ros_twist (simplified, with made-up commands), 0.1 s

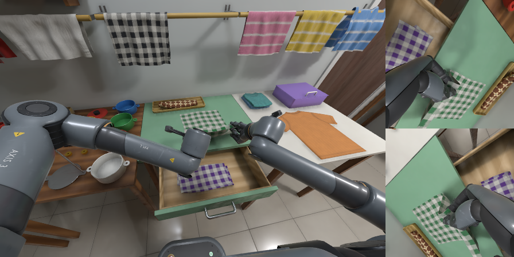R 555 -240 898, 92 34 -21, -13 -24 -96, 0, tips 17 39 124, 24 50 125, 6 45 123, -14 43 56. L 537 -32 893, 96 -16 -21, 17 -23 96, 0, tips 16 -39 124, 24 -50 125, 6 -46 124, -14 -43 56. Base. Head -6 45. Camera 131 -8 1320, 71 -7 -70, -10 -100 0

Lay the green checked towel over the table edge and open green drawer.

right_twist: {linear: {x: -0.075, y: -0.008, z: -0.090}, angular: {x: -0.03, y: 0.11, z: -0.01}}
right_gripper: {position: 0.000}
right_thumb: {thumb_x: 0.000, thumb_y: 0.000, thumb_z: 0.000}
right_index: {index_x: 0.000, index_y: 0.000, index_z: 0.000}
right_middle: {middle_x: 0.000, middle_y: 0.000, middle_z: 0.000}
right_ring: {ring_x: 0.000, ring_y: 0.000, ring_z: 0.000}
left_twist: {linear: {x: -0.076, y: -0.012, z: -0.091}, angular: {x: -0.03, y: 0.11, z: 0.00}}
left_gripper: {position: 0.000}
left_thumb: {thumb_x: 0.000, thumb_y: 0.000, thumb_z: 0.000}
left_index: {index_x: 0.000, index_y: 0.000, index_z: 0.000}
left_middle: {middle_x: 0.000, middle_y: 0.000, middle_z: 0.000}
left_ring: {ring_x: 0.000, ring_y: 0.000, ring_z: 0.000}
cmd_vel: {linear: {x: 0.000, y: 0.000}, angular: {z: 0.00}}
head: {pan: 0.00, tilt: 0.00}
